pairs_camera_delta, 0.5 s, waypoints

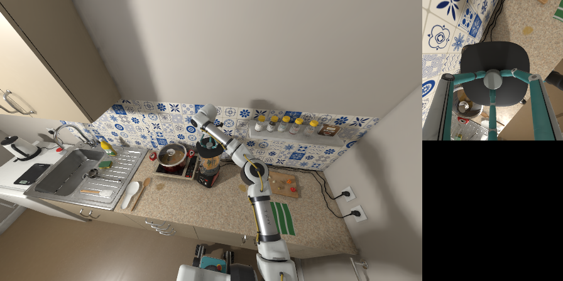R -9 31 963, 2 60 80, -17 79 -59, 40, tips 0 -24 198, 23 13 199, -24 14 199. Base. Camera 2033, 0 -68 -73

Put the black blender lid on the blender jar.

grip=+1 thumb thumb_x=+0 thumb_y=-2 thumb_z=+0 index index_x=+1 index_y=+0 index_z=+0 middle middle_x=-1 middle_y=+0 middle_z=+0 | base forward=+0 left=+0 turn_left=+0.0
